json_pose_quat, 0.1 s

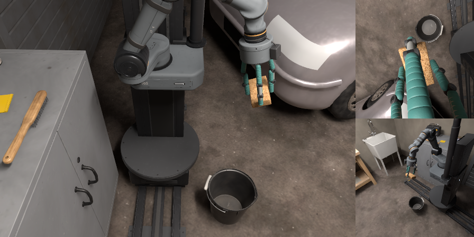R 263 377 868, 16 23 -96, 42 -90 -14, 74. Base. Camera 1006 116 1539, -68 -1 -73, -2 100 0
{"arm": {"position": [0.263, 0.377, 0.868], "rotation": [0.097, -0.968, -0.205, -0.104], "gripper": 0.074}, "base": [0.000, 0.000, 0.000]}

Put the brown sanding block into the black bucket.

{"arm": {"position": [0.263, 0.377, 0.849], "gripper": 0.066}}
